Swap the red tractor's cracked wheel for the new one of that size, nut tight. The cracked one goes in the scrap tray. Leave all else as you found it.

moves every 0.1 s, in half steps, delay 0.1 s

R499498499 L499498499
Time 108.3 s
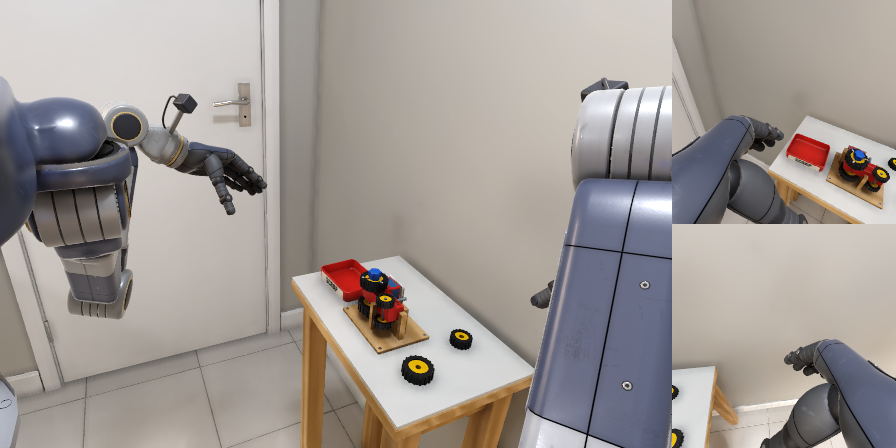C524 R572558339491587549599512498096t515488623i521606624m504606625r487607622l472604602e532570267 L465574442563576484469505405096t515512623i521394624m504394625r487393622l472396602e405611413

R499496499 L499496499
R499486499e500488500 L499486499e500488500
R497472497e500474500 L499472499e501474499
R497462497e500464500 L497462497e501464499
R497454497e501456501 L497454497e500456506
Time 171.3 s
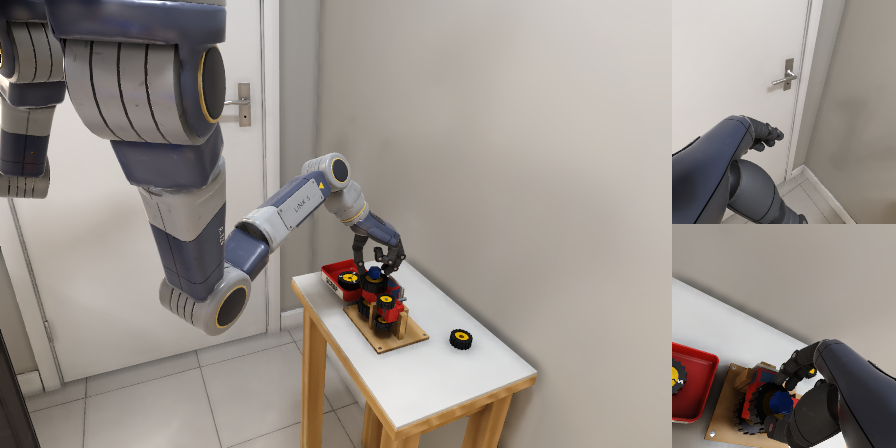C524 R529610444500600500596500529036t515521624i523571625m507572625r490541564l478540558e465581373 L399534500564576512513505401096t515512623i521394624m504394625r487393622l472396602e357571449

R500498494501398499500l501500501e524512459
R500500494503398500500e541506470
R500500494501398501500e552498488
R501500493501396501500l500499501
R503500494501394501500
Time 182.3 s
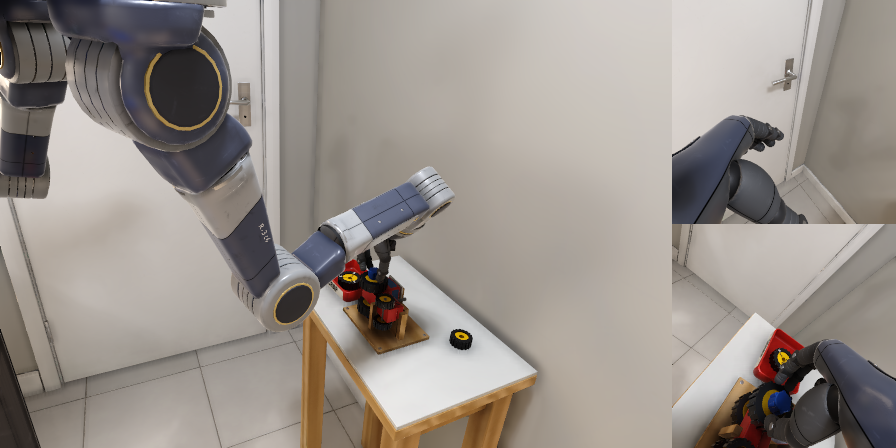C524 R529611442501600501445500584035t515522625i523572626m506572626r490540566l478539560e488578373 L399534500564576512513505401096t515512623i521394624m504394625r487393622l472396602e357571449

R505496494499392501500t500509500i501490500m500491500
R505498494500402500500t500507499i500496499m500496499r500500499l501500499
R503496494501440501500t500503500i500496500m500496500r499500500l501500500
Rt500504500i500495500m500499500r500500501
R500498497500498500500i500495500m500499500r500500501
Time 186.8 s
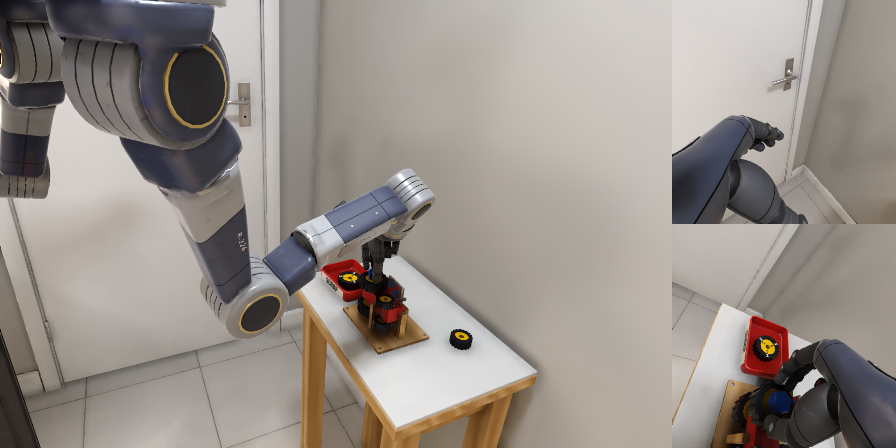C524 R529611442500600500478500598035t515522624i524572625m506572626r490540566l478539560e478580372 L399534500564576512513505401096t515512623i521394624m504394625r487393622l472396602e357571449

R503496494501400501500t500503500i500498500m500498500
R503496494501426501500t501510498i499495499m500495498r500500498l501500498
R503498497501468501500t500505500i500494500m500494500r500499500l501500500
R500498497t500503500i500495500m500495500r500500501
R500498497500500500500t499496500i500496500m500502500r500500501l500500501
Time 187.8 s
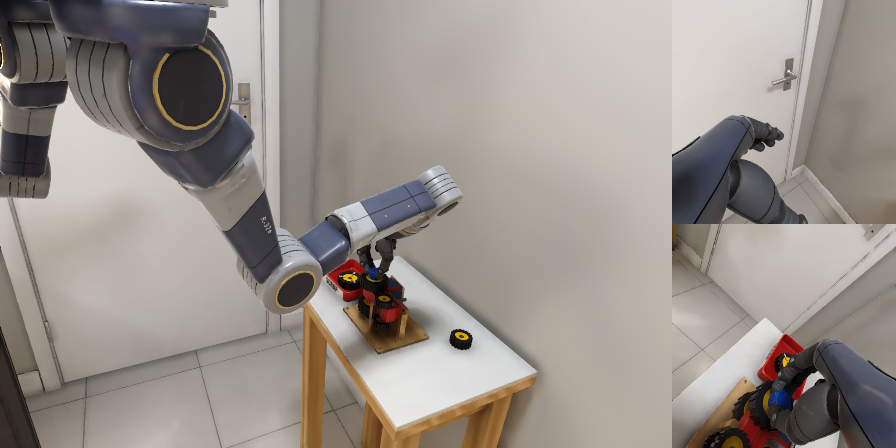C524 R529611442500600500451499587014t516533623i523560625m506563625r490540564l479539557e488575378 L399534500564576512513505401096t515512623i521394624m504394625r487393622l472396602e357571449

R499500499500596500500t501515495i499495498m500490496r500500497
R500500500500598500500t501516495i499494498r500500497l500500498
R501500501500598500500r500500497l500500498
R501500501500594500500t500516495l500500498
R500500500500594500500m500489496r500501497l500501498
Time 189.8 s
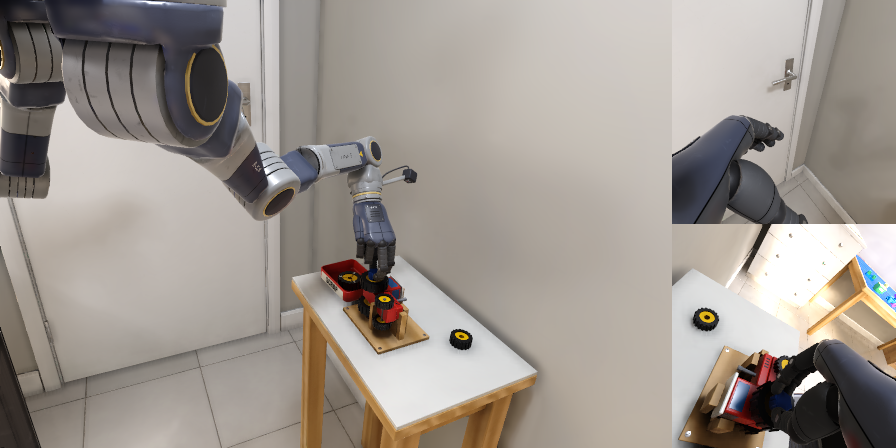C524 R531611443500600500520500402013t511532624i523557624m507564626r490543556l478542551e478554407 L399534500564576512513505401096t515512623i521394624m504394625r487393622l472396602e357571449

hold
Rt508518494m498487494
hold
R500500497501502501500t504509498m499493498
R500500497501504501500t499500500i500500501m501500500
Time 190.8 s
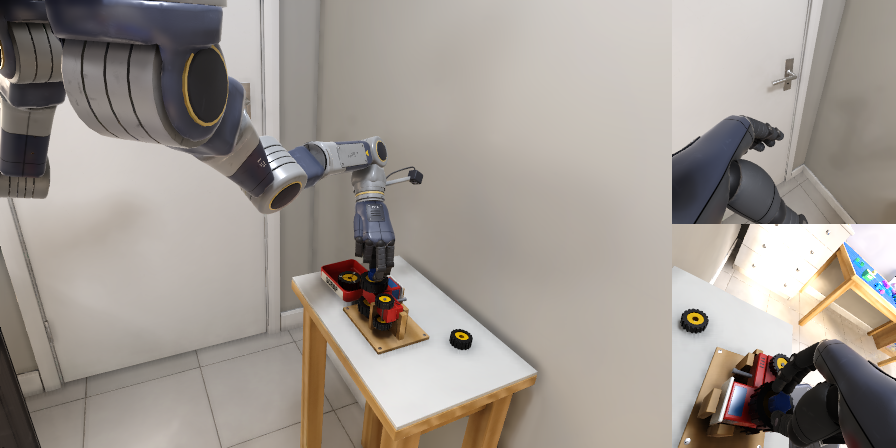C524 R531610443500600500515500401022t510528624i524561624m507569626r490543556l478542551e481551408 L399534500564576512513505401096t515512623i521394624m504394625r487393622l472396602e357571449

R498462496507486493500t503486500i500517501m499512499r500499503l501498505
R497458492509480490500t503486501i500516501m499512500r500499506l501499503
R498454485509474487500l501498503e451540474
R498458476511470485500r500499505l501498503
R497464468512470484500t501498500i500502500r500500502
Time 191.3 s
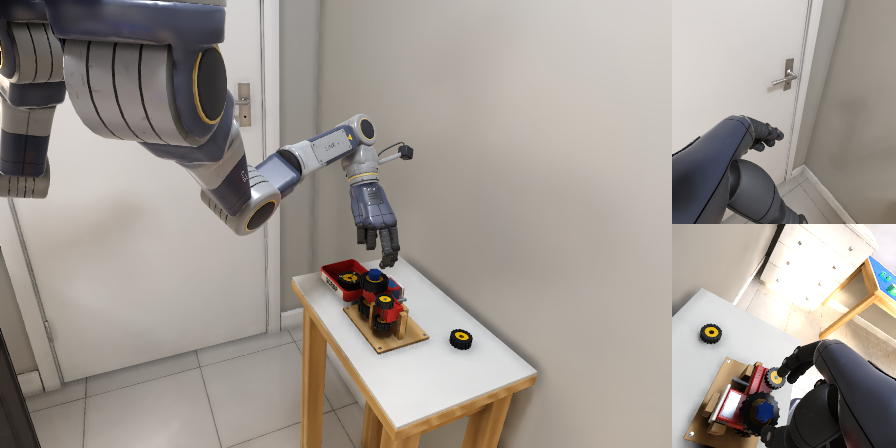C524 R531599441508599509533506406058t514510625i524583625m507584626r490541563l479539556e471559404 L399534500564576512513505401096t515512623i521394624m504394625r487393622l472396602e357571449

R498466463512470484500r500500502e457546452
R500466459514472485500l500501501e460540452
R498466458511474485500
R498468460509476487500l500501501
R500474470509480490500
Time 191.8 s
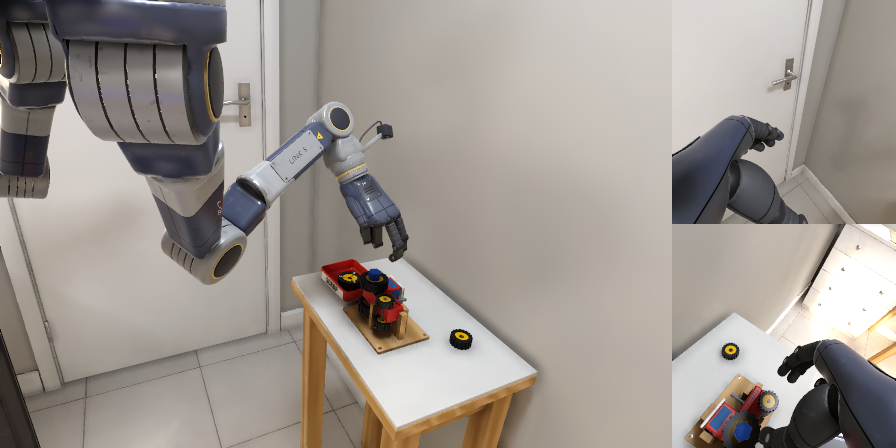C524 R531589432517596523558509419060t515509625i524584625m507584626r490540566l479539559e461572389 L399534500564576512513505401096t515512623i521394624m504394625r487393622l472396602e357571449

R501482479507486493500
R499490486501492496500
hold
hold
hold
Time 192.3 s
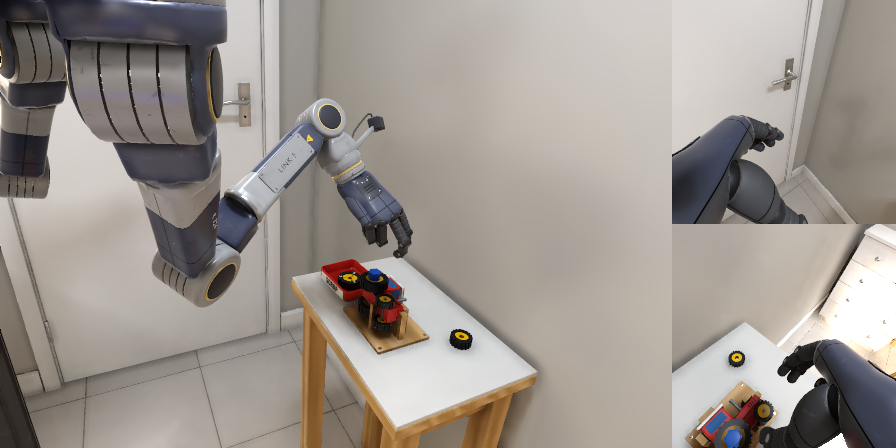C524 R531586428519594528566509426060t515509625i524584625m507584626r490540566l479539559e460576382 L399534500564576512513505401096t515512623i521394624m504394625r487393622l472396602e357571449

hold
hold
hold
hold
hold
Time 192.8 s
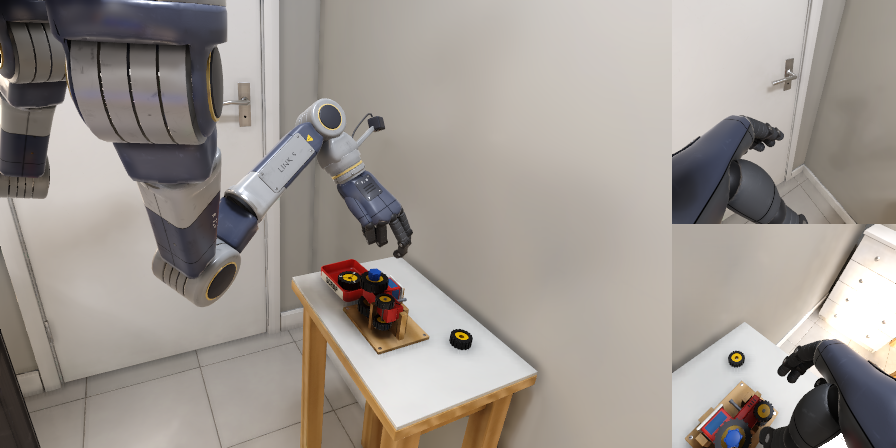C524 R531586428519594528566509426060t515509625i524584625m507584626r490540566l479539559e460576382 L399534500564576512513505401096t515512623i521394624m504394625r487393622l472396602e357571449

hold
hold
hold
hold
hold
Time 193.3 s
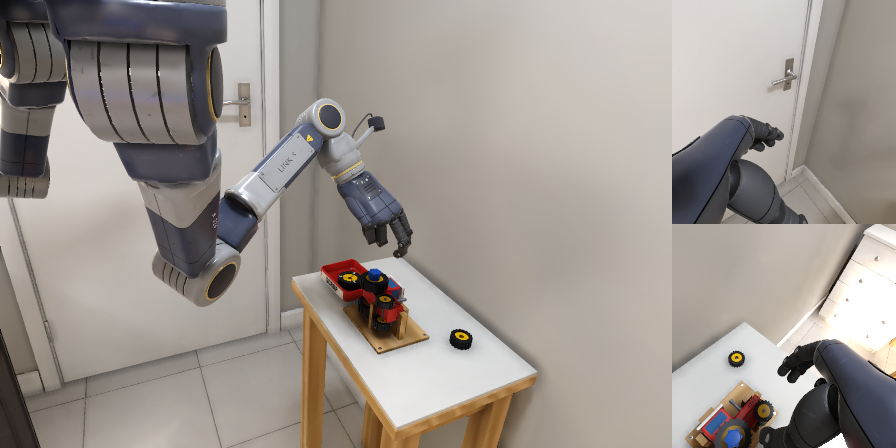C524 R531586428519594528566509426060t515509625i524584625m507584626r490540566l479539559e460576382 L399534500564576512513505401096t515512623i521394624m504394625r487393622l472396602e357571449

done
